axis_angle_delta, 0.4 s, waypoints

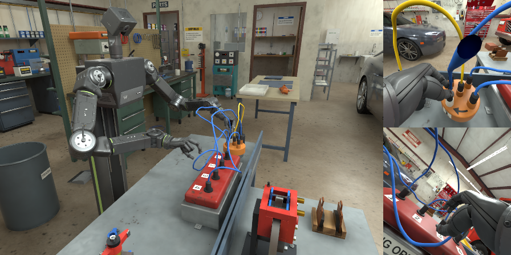R 542 -158 181, 72 2 -69, 69 3 72, 37, tips 13 15 104, 20 64 105, 5 64 105, -8 34 56, -18 32 50. L 608 198 163, 27 -57 -78, -91 -42 -1, 0, tips 11 -31 105, 15 -44 106, 5 -37 55, -8 -36 48, -18 -35 44. Base. Camera 892 -1021 647, -37 86 -35, 92 38 -2

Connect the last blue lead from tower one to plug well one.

right position: -2.0 -1.5 0.4; rotation: 0.74 -0.21 -0.64 0.1; gripper: 3.7; thumb: 0.0 0.0 0.0; index: 0.0 0.0 0.0; little: 0.0 0.0 -0.1
left position: -0.1 0.1 0.3; gripper: 1.9; thumb: 0.1 1.5 -0.1; index: -0.3 -1.9 -0.1; middle: 0.0 0.1 0.6; ring: 0.0 0.2 0.4; little: 0.0 0.2 0.6
base: 0.0 0.0 0.0
